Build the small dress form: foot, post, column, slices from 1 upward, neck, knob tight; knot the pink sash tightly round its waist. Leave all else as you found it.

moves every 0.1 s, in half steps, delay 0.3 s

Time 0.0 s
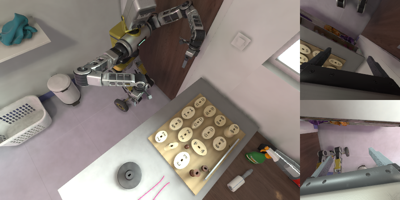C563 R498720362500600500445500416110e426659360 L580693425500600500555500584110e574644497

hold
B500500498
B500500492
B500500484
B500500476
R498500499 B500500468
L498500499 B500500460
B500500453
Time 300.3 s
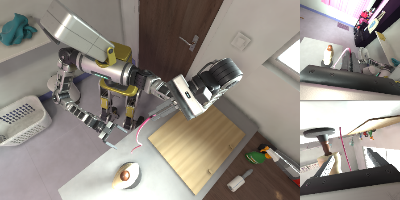C563 R475728294586521454547500588099e369722362 L508597285421550465449478583005e556641315

hold
hold
hold
hold
hold
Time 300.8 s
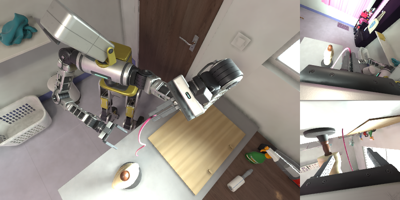C563 R475728294586521454547500588099e369722362 L508597284421550465449478583005e556641315

hold
hold
hold
hold
hold
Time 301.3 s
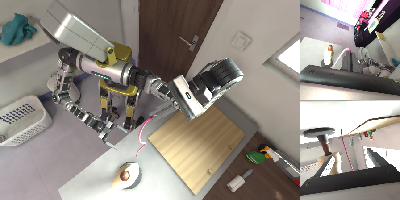C563 R475728294586521454547500588099e369722362 L508597284421550465449478583005e556641315

hold
hold
hold
hold
hold
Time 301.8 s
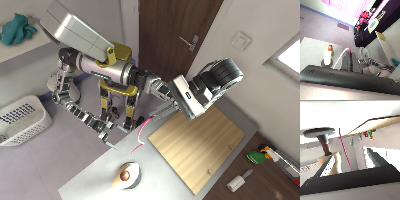C563 R475728294586521454547500588099e369722362 L508597284421550465449478583005e556641315

hold
hold
hold
hold
hold
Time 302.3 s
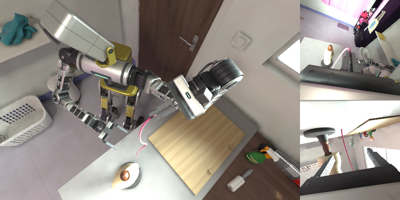C563 R475728294586521454547500588099e369722362 L508597284421550465449478583005e556641315

hold
hold
hold
hold
hold
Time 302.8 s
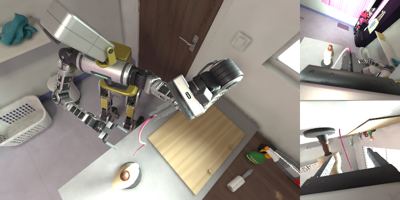C563 R475728294586521454547500588099e369722362 L508597284421550465449478583005e556641315

hold
hold
hold
hold
hold
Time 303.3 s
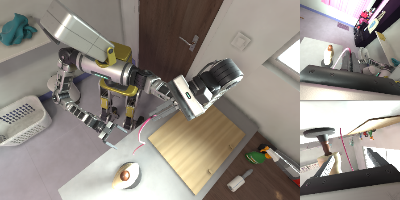C563 R475728294586521454547500588099e369722362 L508597284421550465449478583005e556641315

hold
hold
hold
hold
hold
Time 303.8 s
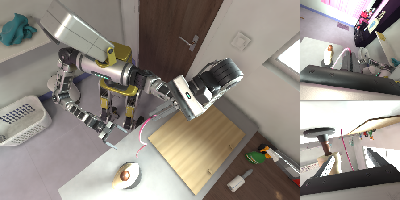C563 R475728294586521454547500588099e369722362 L508597284421550465449478583005e556641315

hold
hold
hold
hold
hold
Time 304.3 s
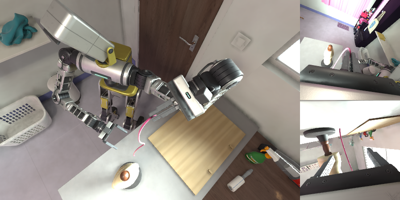C563 R475728294586521454547500588099e369722362 L508597284421550465449478583005e556641315

hold
hold
hold
hold
hold
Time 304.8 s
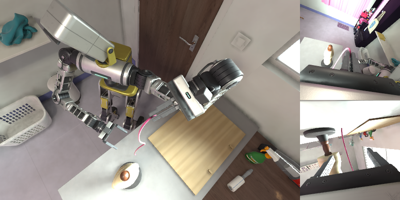C563 R475728294586521454547500588099e369722362 L508597284421550465449478583005e556641315

hold
hold
hold
hold
hold
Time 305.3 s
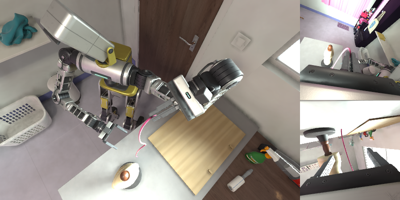C563 R475728294586521454547500588099e369722362 L508597284421550465449478583005e556641315

hold
hold
hold
hold
hold
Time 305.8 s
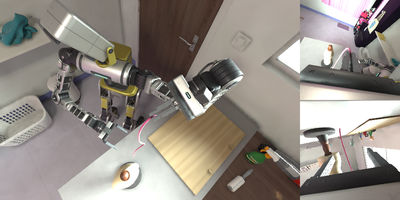C563 R475728294586521454547500588099e369722362 L508597284421550465449478583005e556641315

hold
hold
hold
hold
hold
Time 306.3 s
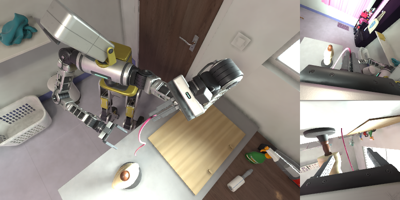C563 R475728294586521454547500588099e369722362 L508597284421550465449478583005e556641315

hold
hold
hold
hold
hold
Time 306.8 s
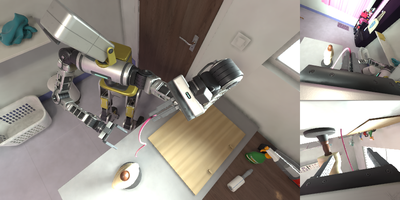C563 R475728294586521454547500588099e369722362 L508597284421550465449478583005e556641315

hold
hold
hold
hold
hold
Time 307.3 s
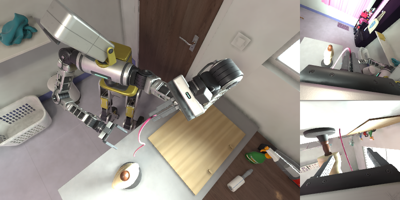C563 R475728294586521454547500588099e369722362 L508597284421550465449478583005e556641315

hold
hold
hold
hold
hold
